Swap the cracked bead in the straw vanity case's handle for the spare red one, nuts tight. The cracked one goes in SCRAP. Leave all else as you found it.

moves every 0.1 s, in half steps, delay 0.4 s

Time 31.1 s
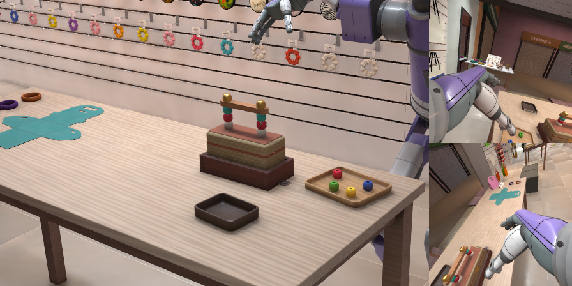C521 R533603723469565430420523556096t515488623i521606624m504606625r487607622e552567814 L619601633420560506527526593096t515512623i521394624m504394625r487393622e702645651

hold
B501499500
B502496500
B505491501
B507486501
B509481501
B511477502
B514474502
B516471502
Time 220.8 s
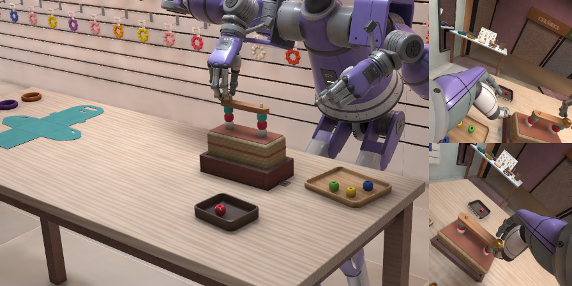C521 R503629676500600501467500406029t515525624i523569625m506569625r490541561e468586764 L556623641422557525531500595022t515479624i515427625m506457574r490460566e651647680

R497502499500394500500t500510500i500490500m500490500
R499502498500408500500t500503500i499498500m500498500
R502502499500450500500i500499500m500499500
R501502502500480500500t500502499i499496499m500497499
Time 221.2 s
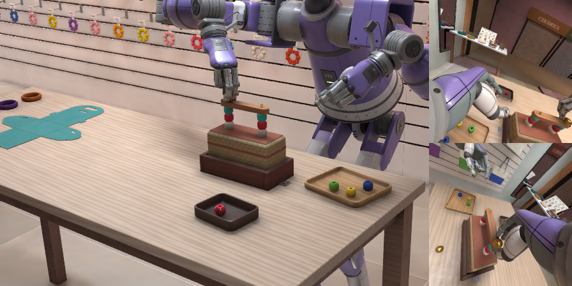C521 R502629676500600500541500409029t515525624i524569625m506569625r490540566e466596764 L556623641422557525531500595022t515479624i515427625m506457574r490460566e651647680

Rt501510497i499493498m500494498r500500498
Rt501515496i499491498m500492497r500500497
R499500498i499492498m500492497
Rr500500497
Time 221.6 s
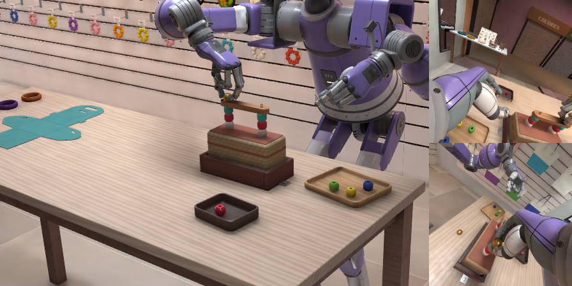C521 R502629676500600500581500441020t515529624i524564626m506564625r490540566e469600757 L556623641422557525530500595022t515479624i515427625m506457574r490460566e651647680

Rr500500497
R500500500500510500500t502517494i498491497m499491496
R500500500500526500500t502518494m499490496r500501497
R498500501498542501500t502520494i498490497m499489496
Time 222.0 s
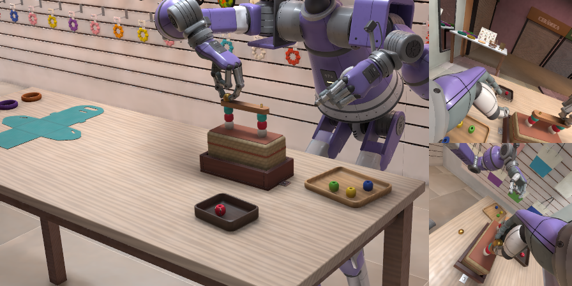C521 R502629676500600500582500443015t515532624i524561625m507562625r490540563e469600756 L556623641422557525531500595022t515479624i515427625m506457574r490460566e651647680

R500500500498556501500r500501497
R500500500500562500500
R500502500500564500500e492470529
R500502500500564500500t501519493i498489496r500501499
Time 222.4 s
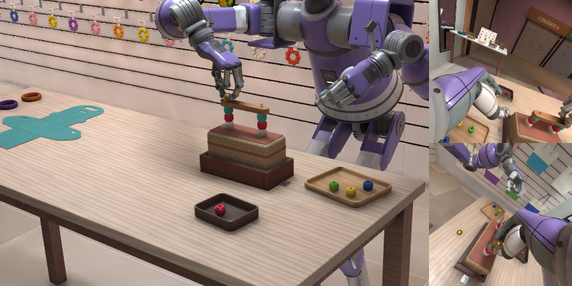C521 R502629676500600500577500436014t515532624i523561625m506561625r490541560e468600758 L556623641422557525531500595022t515479624i515427625m506457574r490460566e651647680

R500502500500564500500
R500502500499564498500
R500502500499566498500
R500502500500564500500e515466486
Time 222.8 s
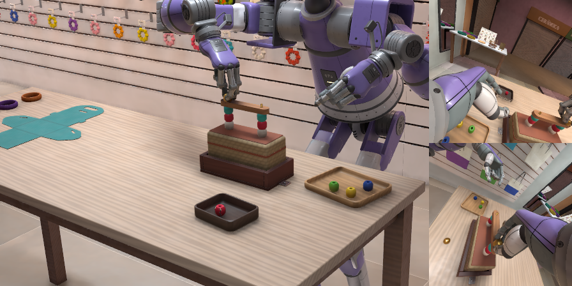C521 R502629676499600500537500407014t516533624i523561626m506561626r490542557e465594766 L556623641422557525531500595022t515479624i515427625m506457574r490460566e651647680

R500502500500564500500
R500502500500564500500
R500502500502564499500
R500502500502566499500
